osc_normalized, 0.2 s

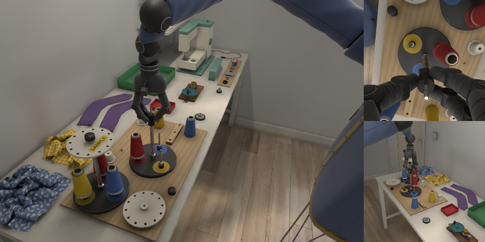R 732 126 981, 0 0 -100, 92 40 0, 12, tips 0 -19 177, 15 17 178, -15 15 177. Base. Camera 223 684 1503, 45 -67 -58, -81 -58 4

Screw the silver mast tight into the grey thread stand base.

[-0.001, -0.007, 0.000, -0.005, 0.001, 0.193, 0.80, 0.000, -0.037, 0.007, 0.000, 0.032, 0.006, 0.000, 0.026, 0.007, 0.000, 0.000, 0.000]
